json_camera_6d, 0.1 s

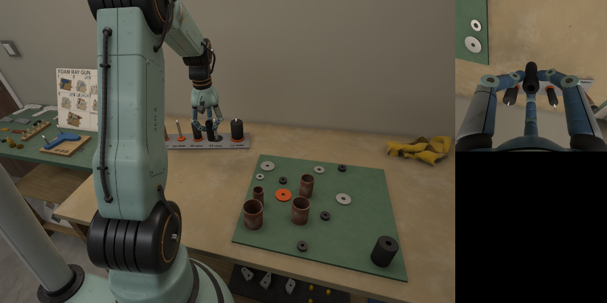R -63 -88 888, 10 78 62, -84 -27 47, 20, tips 0 -19 145, 16 9 145, -15 8 145. Base. Camera 664, -9 -78 -62
{"arm": {"position": [-0.063, -0.088, 0.888], "rotation": [-0.529, 0.566, -0.632, -0.843, -0.267, 0.467], "gripper": 0.020, "thumb": [0.000, -0.019, 0.145], "index": [0.016, 0.009, 0.145], "middle": [-0.015, 0.008, 0.145]}, "base": [0.000, 0.000, 0.000]}

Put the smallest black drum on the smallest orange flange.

{"arm": {"position": [-0.097, -0.113, 0.921], "rotation": [-0.522, 0.572, -0.632, -0.847, -0.266, 0.460], "gripper": 0.005, "thumb": [0.000, -0.001, 0.135], "index": [-0.006, -0.005, 0.130], "middle": [0.009, -0.004, 0.129]}, "base": [0.000, 0.000, 0.000]}
